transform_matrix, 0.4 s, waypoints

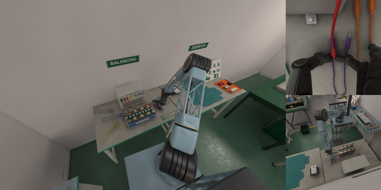R 646 -250 6, 9 14 -99, 100 0 9, 4, tips 0 -13 157, 30 106 170, 0 14 158, -30 108 169. Camera 17 176 953, 67 -23 -71, -33 -94 0
matrix: -0.016 0.996 0.092 0.646 0.991 0.003 0.137 -0.250 0.136 0.093 -0.986 0.006; gripper: 0.004; thumb: 0.000 -0.013 0.157; index: 0.030 0.106 0.170; middle: 0.000 0.014 0.158; ring: -0.030 0.108 0.169

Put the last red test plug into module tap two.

matrix: -0.015 0.996 0.090 0.644 0.991 0.003 0.137 -0.251 0.136 0.091 -0.986 0.014; gripper: 0.000; thumb: 0.000 0.003 0.146; index: 0.030 0.098 0.175; middle: 0.000 -0.013 0.141; ring: -0.030 0.100 0.175
